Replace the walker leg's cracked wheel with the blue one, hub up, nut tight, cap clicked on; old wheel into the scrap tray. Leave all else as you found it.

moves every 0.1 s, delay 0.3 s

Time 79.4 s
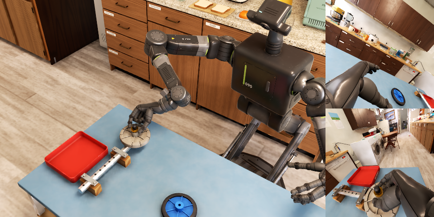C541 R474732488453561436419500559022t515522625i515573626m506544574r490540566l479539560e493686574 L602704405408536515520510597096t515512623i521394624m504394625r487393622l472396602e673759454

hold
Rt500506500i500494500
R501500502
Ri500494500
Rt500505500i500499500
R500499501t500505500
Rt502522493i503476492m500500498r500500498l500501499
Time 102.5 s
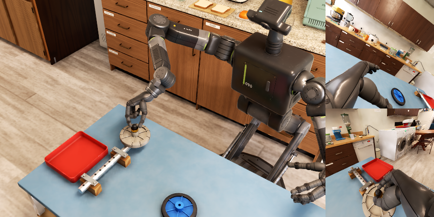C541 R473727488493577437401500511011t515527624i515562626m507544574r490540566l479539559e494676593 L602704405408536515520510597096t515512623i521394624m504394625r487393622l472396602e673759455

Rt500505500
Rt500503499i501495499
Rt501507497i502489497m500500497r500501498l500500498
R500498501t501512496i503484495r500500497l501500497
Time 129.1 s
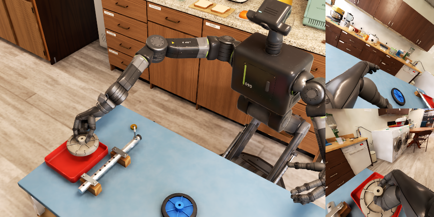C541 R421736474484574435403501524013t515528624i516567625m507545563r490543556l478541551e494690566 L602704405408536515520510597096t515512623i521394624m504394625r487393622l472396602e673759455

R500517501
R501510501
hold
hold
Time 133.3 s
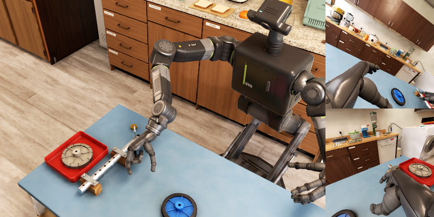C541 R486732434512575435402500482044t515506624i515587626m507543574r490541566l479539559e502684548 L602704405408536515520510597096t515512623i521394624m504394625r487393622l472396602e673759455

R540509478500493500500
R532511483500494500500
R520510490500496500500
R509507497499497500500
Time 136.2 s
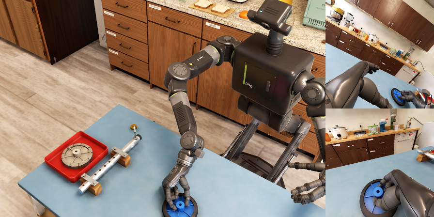C541 R517751412524575438407500464016t515524624i515567625m507543574r490541566l479539559e516697527 L602704405408536515520510597096t515512623i521394624m504394625r487393622l472396602e673759455

Rt501515496m500500497r500500497
R498493505500501500500t501516496i502485496m500500497r500500497l501501498
R495485511500503500500m500500497l501501498e494486507
R489476521500505500500i502484495m500500497r500500497l501501498
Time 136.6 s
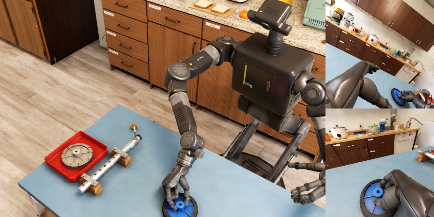C541 R517751412524575438407500464014t515525624i516564625m507543571r490540563l479539557e516697527 L602704405408536515520510597096t515512623i521394624m504394625r487393622l472396602e673759455

R484472532500506500500t502517496m500500497r500500497l500500498
R478470540500507500500i502483494m500500497l500500498
R476471544500508500500m500500497r500501497l500500498
R476473545500508499500m500500497l500501498
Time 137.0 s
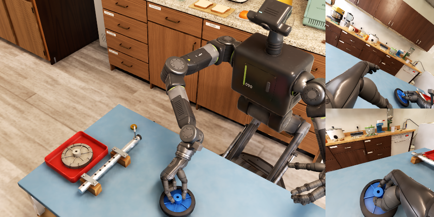C541 R514745418520575437405500469013t515525624i515564626m507543568r490541560l479540555e513692530 L602704405408536515520510597096t515512623i521394624m504394625r487393622l472396602e673759454

R477475545500508499500
R476476546500508500500m500501498r499501499l500501499
R475476546501507500500e488482540
R474477547501508500500
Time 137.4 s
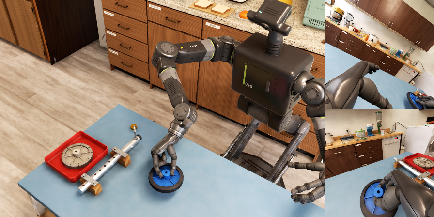C541 R503733436513574435402500480013t515525624i515563625m507544564r490541557l479541552e503683545 L602704405408536515520510597096t515512623i521394624m504394625r487393622l472396602e673759454

R475479547500508500500t503518495r500501499
R475480548500508500500
R474480548500508500500
R474482547500508500500e498494541
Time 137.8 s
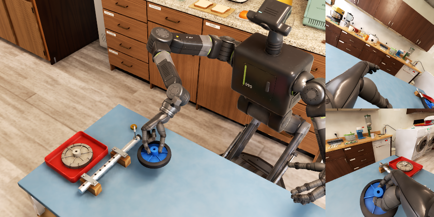C541 R492724455505575434400500492014t515525624i515563625m507544562r490542556l478542551e497677562 L602704405408536515520510597096t515512623i521394624m504394625r487393622l472396602e673759454

R474484547500508500500
R477489544500507500500
R481496537500506499500
R486502525501504500500
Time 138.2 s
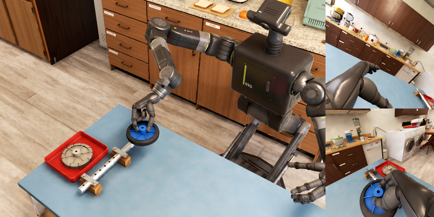C541 R481716475497574433400500504014t515525624i515563625m507545562r490543556l478542551e495674581 L602704405408536515520510597096t515512623i521394624m504394625r487393622l472396602e673759454

R493508512501502500500
R499509504
R501505501
hold
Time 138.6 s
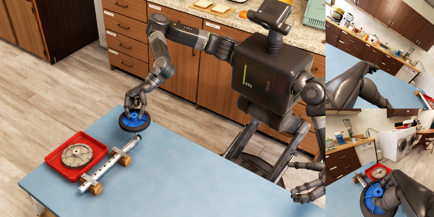C541 R473716488493575434401500511014t515525624i515563625m507545562r490543556l478542551e495676595 L602704405408536515520510597096t515512623i521394624m504394625r487393622l472396602e673759455

hold
hold
hold
R500501499501500501500
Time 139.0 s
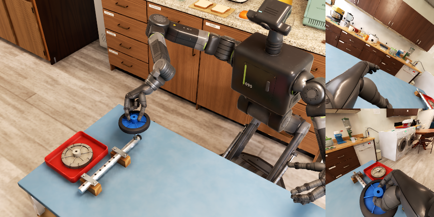C541 R473718488493575434401500512014t515525624i515563625m507545562r490543556l478542551e494677596 L602704405408536515520510597096t515512623i521394624m504394625r487393622l472396602e673759455

R500503498503500502500
R500504498
R500503499
R500504501
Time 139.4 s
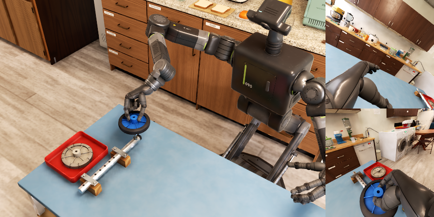C541 R473719488492576435401499512014t515525624i515563625m507545562r490543556l478542551e494677595 L602704405408536515520510597096t515512623i521394624m504394625r487393622l472396602e673759455

R501507502t501517495r500501500
R501513502e499503499
R500518501e499504496
R501522501
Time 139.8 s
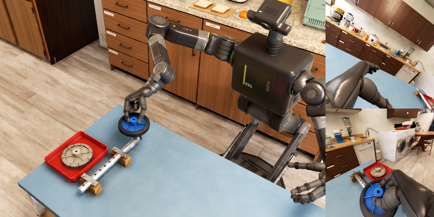C541 R473721487491576436401498512014t515525624i515563625m507545562r490543556l478542551e494677593 L602704405408536515520510597096t515512623i521394624m504394625r487393622l472396602e673759455

R501524501
R500520501
R501517501
R501510501
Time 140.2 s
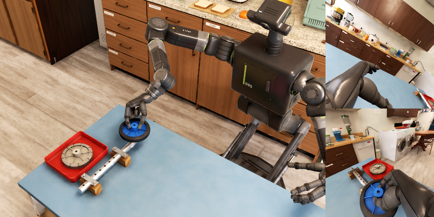C541 R473730488491577436401498512014t515525624i515563625m507545562r490543556l478542551e494680592 L602704405408536515520510597096t515512623i521394624m504394625r487393622l472396602e673759455

hold
hold
hold
R500499501t501509498i501491497
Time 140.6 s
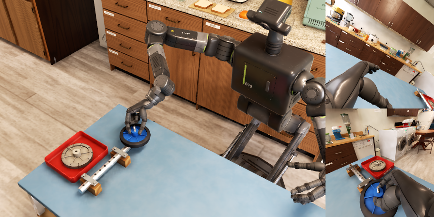C541 R473736487491576436401498512014t515525624i515563625m507545562r490543556l478542551e493683591 L602704405408536515520510597096t515512623i521394624m504394625r487393622l472396602e673759455

Rt499500500i500499500
Rt500499500i500501500
R501499501t500499500i500501500
Rt501498500i500502500
Rt500498500i500502500
Rt500492500i500511500m500499504r500498503l500499501
Rt500487500i500515500m500498507r500497504l501497503
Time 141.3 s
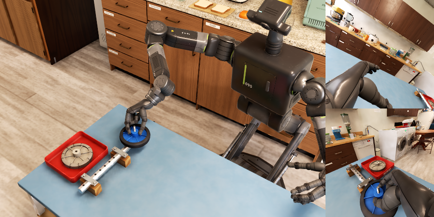C541 R473736487491576436401498512017t514523624i515565626m507545562r490543556l478542551e493683591 L602704405408536515520510597096t515512623i521394624m504394625r487393622l472396602e673759455

Rt500487500i500516500m500498508r500498507l501498505
Rt500493500m499500506l500499503
Rm499501505r500499503l500500502
R500498502t501500500i500501500r500500502l500500502
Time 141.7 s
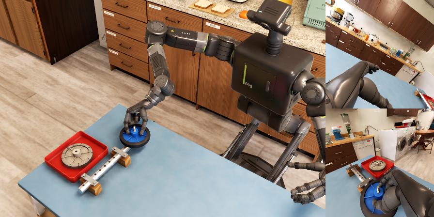C541 R473736487491576436401498512028t514517624i515575626m507543566r490541558l478540552e493684591 L602704405408536515520510597096t515512623i521394624m504394625r487393622l472396602e673759455

R500491508500502500500t501497500i500503500r500500502
R500485516500503500500m500500501r500500502
R499488529501504499500r500500502l500500502
R499495542501506499500
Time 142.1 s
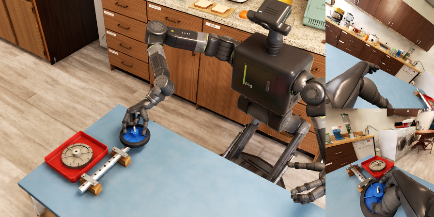C541 R473736488491576436401498512040t514509624i515584626m506543573r490540563l478539556e493683591 L602704405408536515520510597096t515512623i521394624m504394625r487393622l472396602e673759455

R498504549501507499500
R498512550501507499500e510511541
R498518544501506499500l501500501e510511535
R499521536501505499500
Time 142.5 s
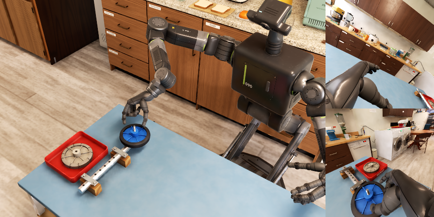C541 R472732499488577438402499518044t515507624i515587626m506543574r490540566l478539559e494683601 L602704405408536515520510597096t515512623i521394624m504394625r487393622l472396602e673759455

R500521524501504499500
R500518512501503499500
R500510504
hold
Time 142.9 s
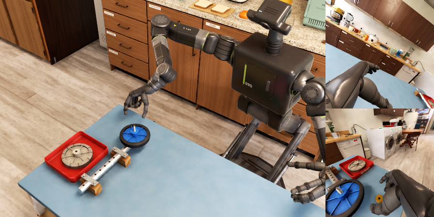C541 R471739518483578440404500527044t515506624i515587626m506543574r490540566l479539560e498688617 L602704405408536515520510597096t515512623i521394624m504394625r487393622l472396602e673759455

hold
hold
hold
hold
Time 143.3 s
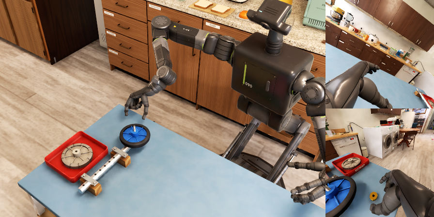C541 R471744521483579441404501529044t515506624i515587626m506543574r490540566l479539560e498690618 L602704405408536515520510597096t515512623i521394624m504394625r487393622l472396602e673759455

hold
R500500499
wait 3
R500506497t499505500i500497500
R499514494
